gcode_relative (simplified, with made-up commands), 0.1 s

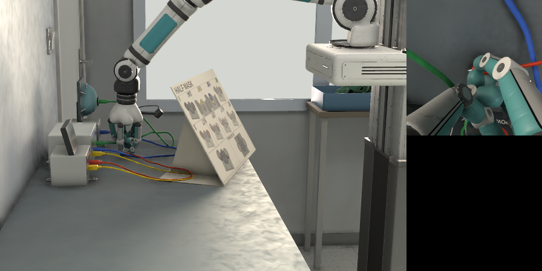R 699 -171 24, 4 -11 -99, 81 58 -3, 25, tips 0 32 90, 14 -7 150, 9 15 150, 8 -8 129, 18 4 106. Base. Camera 616 1827 515, -8 -97 -22, -100 8 1

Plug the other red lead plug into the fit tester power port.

G91 G1 X-0.3 Y0.3 Z0.5 A0.0 B0.0 C0.0 S23.8
